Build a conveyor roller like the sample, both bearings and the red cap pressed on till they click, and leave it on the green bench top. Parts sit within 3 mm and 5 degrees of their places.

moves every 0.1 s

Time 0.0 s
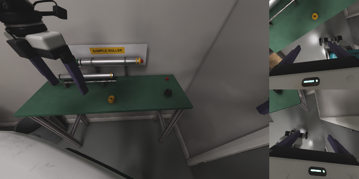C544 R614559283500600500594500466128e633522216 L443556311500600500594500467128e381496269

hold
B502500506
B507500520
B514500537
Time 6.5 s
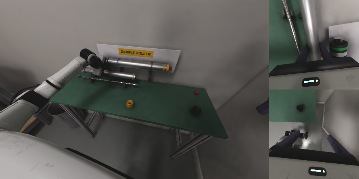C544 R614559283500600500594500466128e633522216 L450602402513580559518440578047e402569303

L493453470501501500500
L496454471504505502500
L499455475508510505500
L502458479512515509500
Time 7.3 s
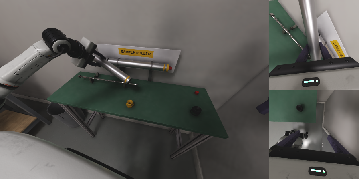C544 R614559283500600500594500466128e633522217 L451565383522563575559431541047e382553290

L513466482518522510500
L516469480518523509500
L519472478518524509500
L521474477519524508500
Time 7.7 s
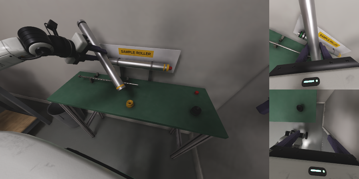C544 R614559283500600500594500466128e633522216 L459552374541546578577437497047e372534275

L522477476518524507500
L523482474518523506500
L526486474520523505500
L529490473520523504500
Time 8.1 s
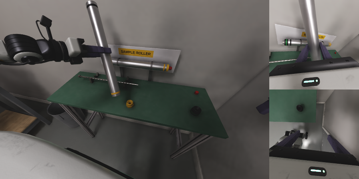C544 R614559283500600500594500466128e633522217 L468545364562532572575450457047e371515264

L531494472520523503500
L534500469521522502500
L538505467522520501500
L540510466522519499500
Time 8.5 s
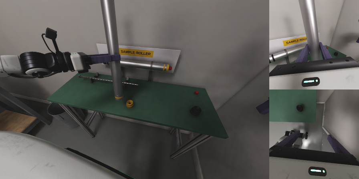C544 R614559283500600500594500466128e633522217 L485544349585512551553479418047e371520267

L539514468520517498500
L529518476514512499500
L517519485508507500500
L507516492503504500500
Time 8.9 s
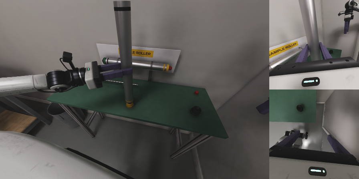C544 R614559283500600500594500466128e633522216 L497551339593500536536498407047e372537276

L502510497
L500504499500500500500
hold
hold
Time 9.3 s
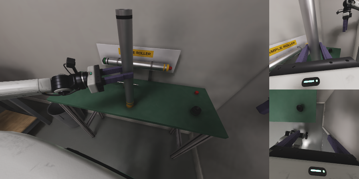C544 R614559283500600500594500466128e633522216 L498555338594500534534500406047e372538276

L500497501
L500495501
L500494501
L499495500
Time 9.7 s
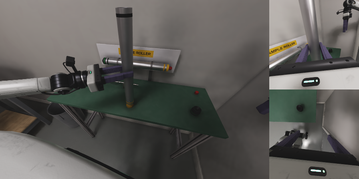C544 R614559283500600500594500466128e633522217 L498554338594500534534500406047e372538276

L499497500
L500498500
hold
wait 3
L500501500500500500500
